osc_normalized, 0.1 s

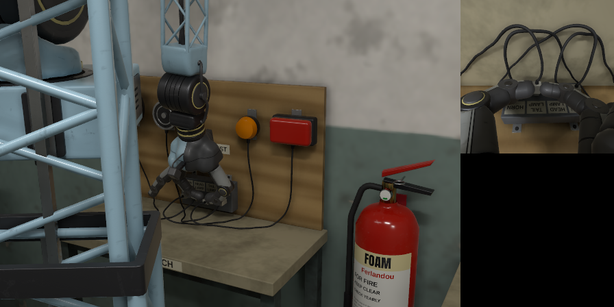R 612 -181 49, 30 -11 -95, 50 86 6, 7, tips 0 -16 159, 30 124 157, 0 14 161, -30 124 157. Camera -628 -245 501, 96 0 -27, 0 -100 -2

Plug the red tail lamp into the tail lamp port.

[0.005, -0.004, 0.000, 0.000, 0.000, 0.000, 1.00, 0.000, 0.000, 0.000, 0.000, 0.000, 0.000, 0.000, 0.000, 0.000, 0.000, 0.000, 0.000]
